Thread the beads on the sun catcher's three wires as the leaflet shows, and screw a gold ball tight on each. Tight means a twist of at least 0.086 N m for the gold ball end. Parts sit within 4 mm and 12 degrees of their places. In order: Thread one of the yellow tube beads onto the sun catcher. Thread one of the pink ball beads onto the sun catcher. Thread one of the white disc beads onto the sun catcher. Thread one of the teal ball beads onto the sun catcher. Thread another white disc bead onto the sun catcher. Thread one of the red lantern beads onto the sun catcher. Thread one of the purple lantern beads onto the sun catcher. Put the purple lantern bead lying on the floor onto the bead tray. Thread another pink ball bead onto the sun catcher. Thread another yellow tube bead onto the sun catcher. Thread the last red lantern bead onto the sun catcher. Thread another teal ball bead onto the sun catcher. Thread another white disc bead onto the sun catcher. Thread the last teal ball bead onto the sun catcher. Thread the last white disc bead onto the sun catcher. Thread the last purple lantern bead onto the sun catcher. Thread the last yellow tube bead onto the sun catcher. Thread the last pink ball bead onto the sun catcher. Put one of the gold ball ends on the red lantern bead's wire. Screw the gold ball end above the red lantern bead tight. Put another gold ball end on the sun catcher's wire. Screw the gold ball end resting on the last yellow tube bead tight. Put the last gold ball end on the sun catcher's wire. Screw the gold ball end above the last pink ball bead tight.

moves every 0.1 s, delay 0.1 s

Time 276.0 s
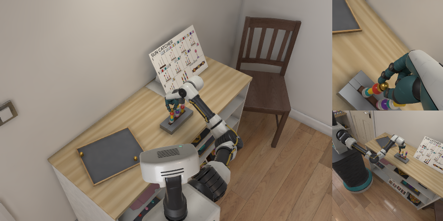C546 R511780525500600500410500544000t505539625i525555626m506544570r490540562l479540557e570761452

Rt509505498
Rt509506498i495493497
Rt509507497
Rt509508497i496492496
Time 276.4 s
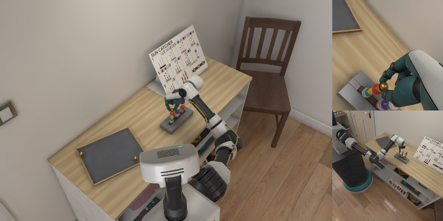C546 R511781525500600500410500544001t509535625i522557626m506544570r490540562l479540557e570761452

Rt508510497i497491497
hold
Rt502499500i498502500
Rt501496500i499504500
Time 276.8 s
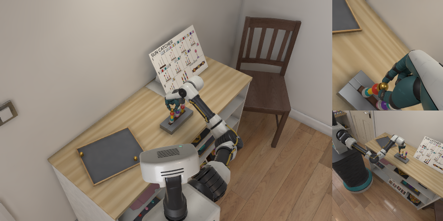C546 R511781525500600500410500544004t515533625i516559626m506544570r490540562l479540557e570761452

Rt500496500i500504500
Rt496498500i504503500
Rt490501500i509499500
Rt487505500i512495500
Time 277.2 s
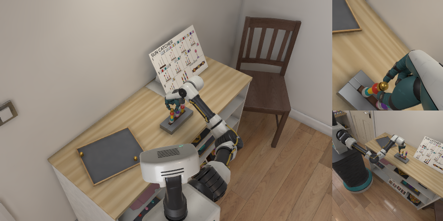C546 R511781525500600500410500544010t515529625i516563626m506544570r490540562l479540557e570761452

Rt490507500i509493500
Rt497508499i503493499
Rt505509499i497491498
Rt509510498i495490497
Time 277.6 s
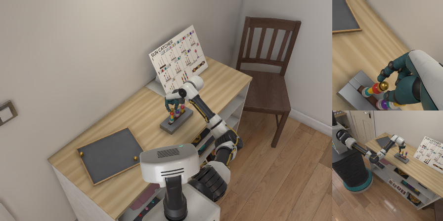C546 R511781525500600500410500544003t502534625i528558627m506544570r490540562l479540557e570761452

Rt509505500i495493498
hold
Rt508504499
Rt509505498i496493497
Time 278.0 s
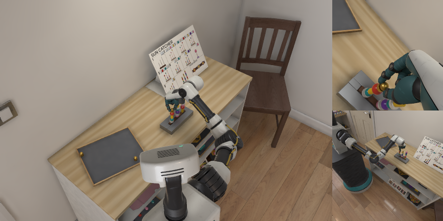C546 R511781525500600500410500544000t506538625i525555626m506544570r490540562l479540557e570761452

Rt509506498i495493497
Rt510507498
Ri496492497
Rt509509497i497491497
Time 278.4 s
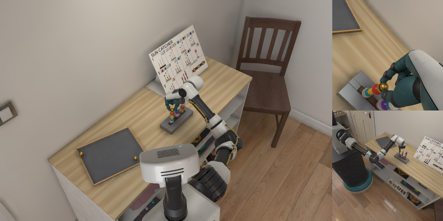C546 R511781525500600500410500544002t509534625i521557626m506544570r490540562l479540557e570761452

Rt508510497
Rt504500499i498501499
Rt502497499i498504499
Rt501496500i499505500
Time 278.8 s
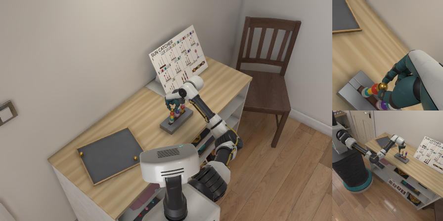C546 R511781525500600500410500544005t515532625i516559626m506544570r490540562l479540557e570761452

Rt498497500i502504500
Rt492500500i507501500
Rt487504500i511496500
Rt488507500i511494500
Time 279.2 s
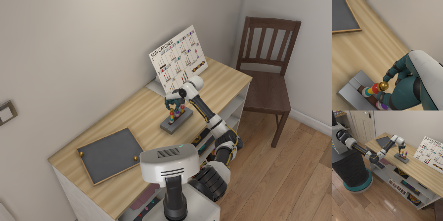C546 R511781525500600500410500544010t515529625i517563626m506544570r490540562l479540557e570761452

Rt494507500i506493500
Rt502509500i499492499
Rt508510499i495490498
Rt508509499i494490497
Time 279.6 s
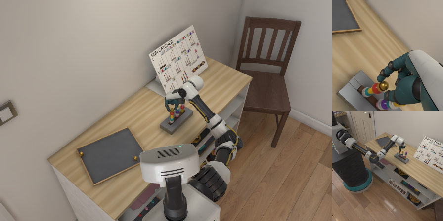C546 R511781525500600500410500544000t503536625i528556626m506544570r490540562l479540557e570761452

Rt508505499i496493498
Rt508504499i496493497
Rt509505499i496494497
Rt509506498i495493497
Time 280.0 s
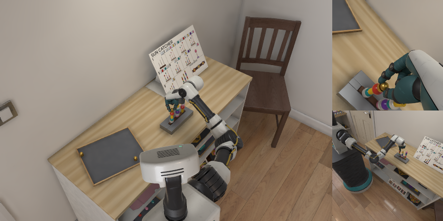C546 R511781525500600500410500544000t506537625i525555626m506544570r490540562l479540557e570761452

Rt510507498
Ri496492497
Rt508509497i496491497
Rt507510497
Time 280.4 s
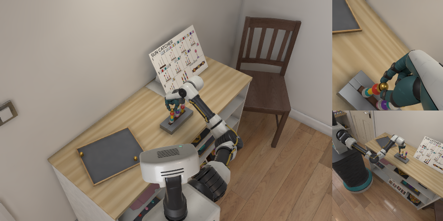C546 R511781525500600500410500544003t511534625i520558627m506544570r490540562l479540557e570761452

hold
Rt502498499i499502499
Rt501495499i499505499
Rt499496499i501505499
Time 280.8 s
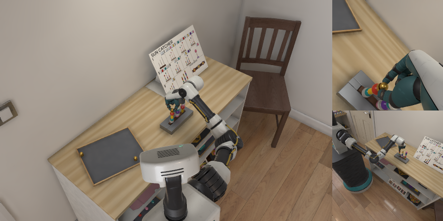C546 R511781525500600500410500544005t516532625i516559626m506544570r490540562l479540557e570761452

Rt494498500i505503500
Rt489502500i510498500
Rt487506500i511494500
Rt491508500i508493500
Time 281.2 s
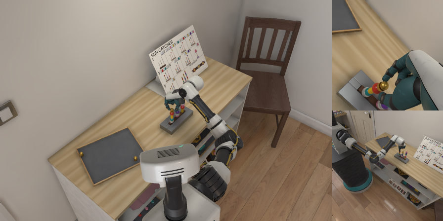C546 R511781525500600500410500544010t510529625i521563626m506544570r490540562l479540557e570761452

Rt499508500i502493500
Rt506510499i497491498
Rt509510499i494490498
Rt508505500i495493498
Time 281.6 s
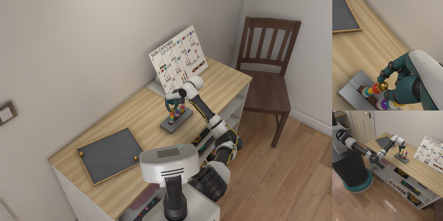C546 R511781525500600500410500544000t503537625i528556626m506544570r490540562l479540557e570761452

Rt508504500
Rt509504499i497494497
R501499499i496494497
Rt509506498i495493497
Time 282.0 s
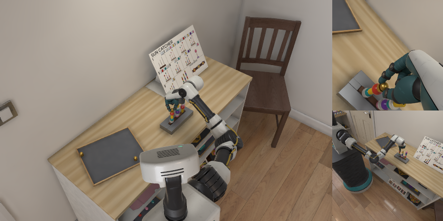C546 R511780525500600500410500544000t507537625i524555626m506544570r490540562l479540557e570761452

Rt509507498
Rt509508497i496492497
Rt508509497i497491497
hold
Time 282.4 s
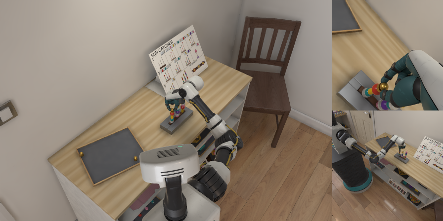C546 R511781525500600500410500544003t511533625i519558626m506544570r490540562l479540557e570761452

Rt503499500i498501500
Rt502496500i499504500
Ri499505499
Rt497497499i503503499
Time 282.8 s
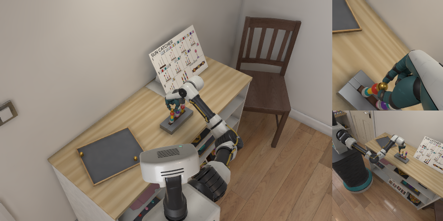C546 R511781525500600500410500544006t515531625i516560626m506544570r490540562l479540557e571761452

Rt491501500i508500500
Rt487504499i512496500
Rt488507500i510494500
Rt495508500i504493500
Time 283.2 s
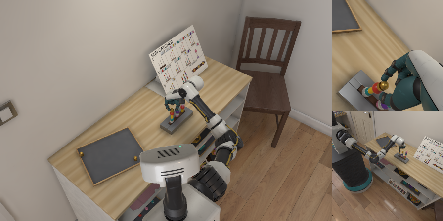C546 R511781525500600500410500544008t508530625i523562626m506544570r490540562l479540557e571761452

Rt503509500i498491499
Rt509510499i495489498
Rt510506500i495492498
Rt508504499
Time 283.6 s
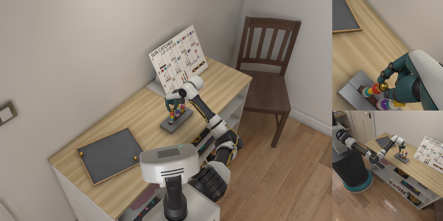C546 R511781525500600500410500544000t505539625i527554626m506544570r490540562l479540557e570761452

Rt508504499i496494497
Rt509505498i496494497
Ri495494497
Rt509507498i495493497
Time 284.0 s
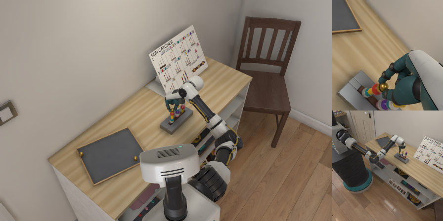C546 R511781525500600500410500544000t507536625i524556626m506544570r490540562l479540557e570761452

Rt509508498i495492497
Rt509509497
Ri498491497
Rt503500499i498501499
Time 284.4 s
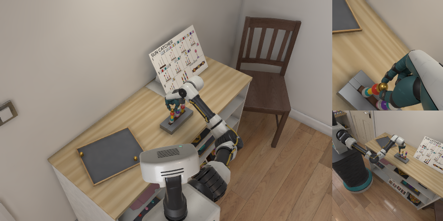C546 R511781525500600500410500544004t512533625i517558626m506544570r490540562l479540557e571761452

Rt502498500i499504500
Rt502496500i499506500
Rt499497500i501504500
Rt493499500i506501500
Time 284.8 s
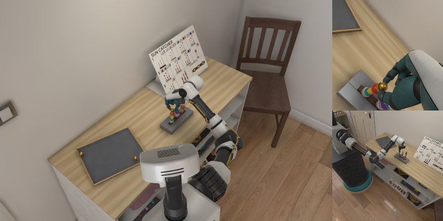C546 R511781525500600500410500544008t515530625i515561626m506544570r490540562l479540557e571761452

Rt488503500i511497500
Rt488507500i512494500
Rt493508500i507493500
Rt501509499i501492499
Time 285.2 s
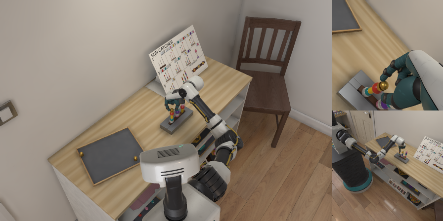C546 R511781525500600500410500544007t505531625i526561626m506544570r490540562l479540557e571761452

Rt507510499i495490498
Rt509509498i494490497
Rt508504500i495493498
Rt508504499
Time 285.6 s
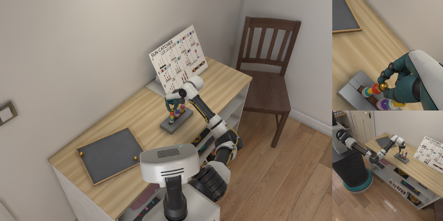C546 R511781525500600500410500544000t505539625i526555626m506544570r490540562l479540557e570761452

Rt509504499i496494497
Rt509505498i496493497
Rt509506498i495493497
Rt510508498
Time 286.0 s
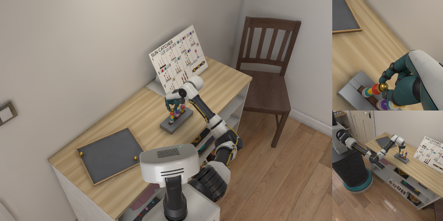C546 R511781525500600500410500544000t507535625i523556626m506544570r490540562l479540557e570761452

Ri496492496
Rt508510497i497492497
Rt507511497
Rt502499499i498502500
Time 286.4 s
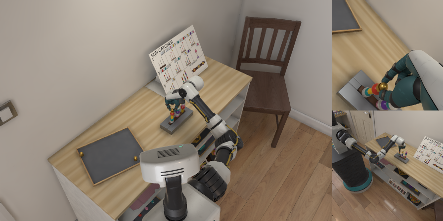C546 R511781525500600500410500544004t513533625i517558626m506544570r490540562l479540557e571761452

Rt501495500i499504500
Ri500504500
Rt496497500i504503500
Rt490501500i509499500
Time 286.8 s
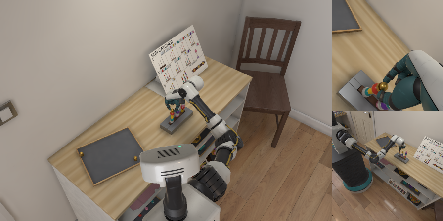C546 R511781525500600500410500544009t515530625i515562626m506544570r490540562l479540557e571761452

Rt487505500i512495500
Rt490508500i509493500
Rt497508499i503493499
Rt505510499i497491498
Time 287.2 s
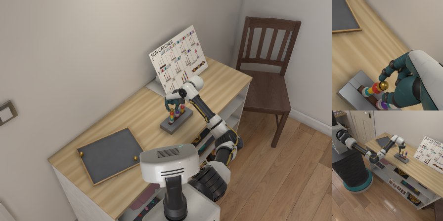C546 R511781525500600500410500544005t503532625i527559626m506544570r490540562l479540557e571761452

Rt509510498i495490497
Rt509505500i495493498
hold
Rt508504499
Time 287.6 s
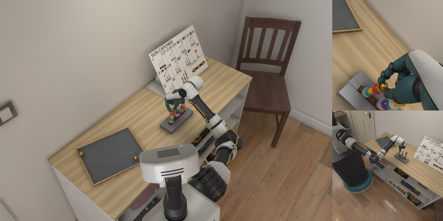C546 R511781525500600500410500544000t505539625i526555626m506544570r490540562l479540557e570761452

Rt508506498i496493497
Rt509506498i496493497
Rt509507498i495493497
Rt509508497i495492496
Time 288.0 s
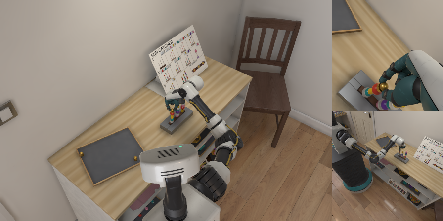C546 R511781525500600500410500544000t508535625i523557626m506544570r490540562l479540557e570761452

Rt509509497i496491497
Ri498491497
Rt503500500i498501500
Rt501497500i499504500
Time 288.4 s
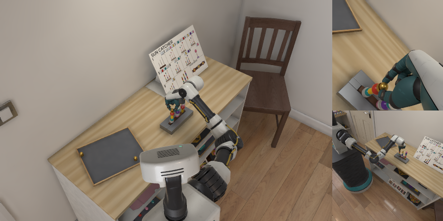C546 R511781525500600500410500544004t514533625i516559626m506544570r490540562l479540557e571761452

Rt500496500i499505500
Rt498497500i503503500
Rt492499500i507500500
Rt488504500i511496500
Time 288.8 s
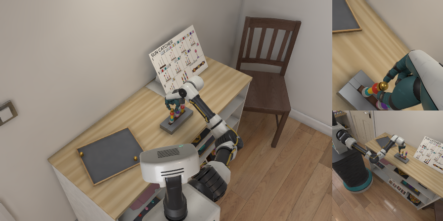C546 R511781525500600500410500544010t515529625i516563626m506544571r490540562l479540557e571761452

Rt488507499i511494499
Rt494508499i506493499
Rt502509499i500492498
Rt508509499i495490498
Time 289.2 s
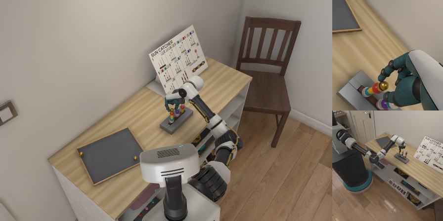C546 R511781525500600500410500544002t502535625i528558626m506544570r490540562l479540557e571761452

Rt508509499i494490498
Rt508504500i495493499
Ri496494498
Rt509505499i496494497
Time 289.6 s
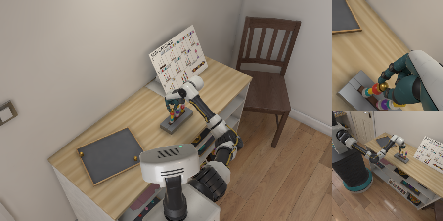C546 R511781525500600500410500544000t505538625i525555627m506544570r490540562l479540557e570761452

Rt510506498i496494496
Ri496493497
Rt510507497i496492496
Rt509508497i496491497
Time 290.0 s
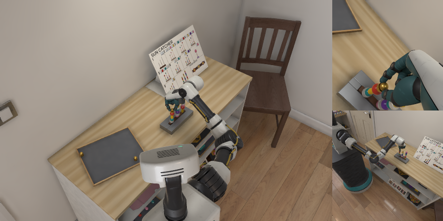C546 R511781525500600500410500544001t509535625i522558626m506544570r490540562l479540557e570761452

Rt509509497
hold
Rt502498500i498502500
Rt500496500i498505500
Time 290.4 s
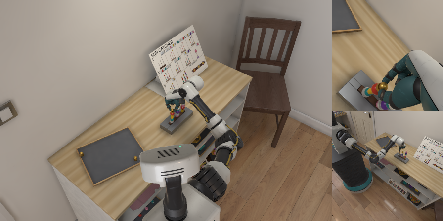C546 R511781525500600500410500544004t516533625i517559626m506544570r490540562l479540557e571761452

Rt499496500i500505500
Rt494498500i505503500
Rt489502500i510498500
Rt487506500i512495500
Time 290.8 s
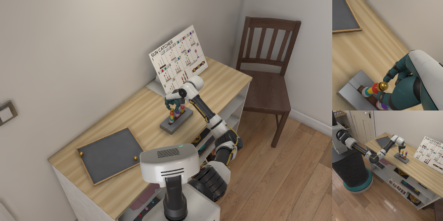C546 R511781525500600500410500544010t514529625i517563626m506544570r490540562l479540557e571761452

Rt491508500i508493500
Rt499508499i502492499
Rt506510499i496490498
Rt509510498i494490497
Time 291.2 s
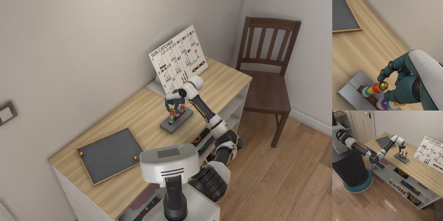C546 R511781525500600500410500544000t502536625i528557626m506544570r490540562l479540557e571761452

Rt508505500i495493498
Rt508504500
Rt509504499i497493497
Rt509505498i496493497
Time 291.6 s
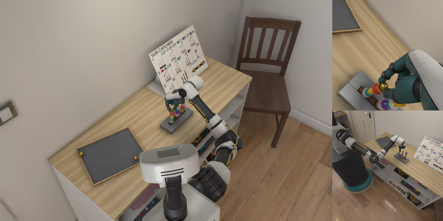C546 R511781525500600500410500544000t505538625i525555626m506544570r490540562l479540557e570761452

Rt509506498i495493497
Rt509507497
Rt509509497i496492496
Ri497491497
